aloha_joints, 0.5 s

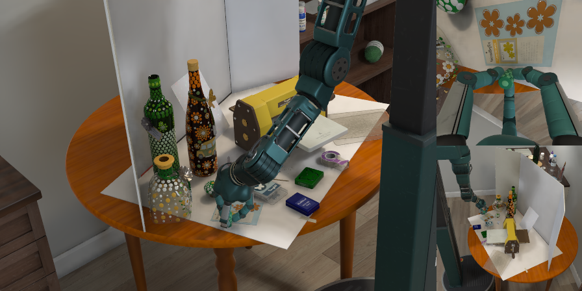R joints -90 18 39 -60 -69 -61, 206 345 28, 24 4 -97, -97 -1 -24, 16, tips 0 -18 152, 12 7 151, -14 8 151. Torso joints 840. Camera -858 1169 1074, 68 -52 -53, -64 -76 -8
[-1.567, 0.307, 0.679, -1.046, -1.205, -1.061, 0.11, 0.000, -0.018, 0.152, 0.012, 0.007, 0.151, -0.014, 0.008, 0.151, 0.840]

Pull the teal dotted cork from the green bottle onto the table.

[-1.565, 0.322, 0.638, -1.053, -1.190, -1.039, 0.12, 0.000, -0.020, 0.152, 0.014, 0.008, 0.151, -0.015, 0.009, 0.151, 0.840]
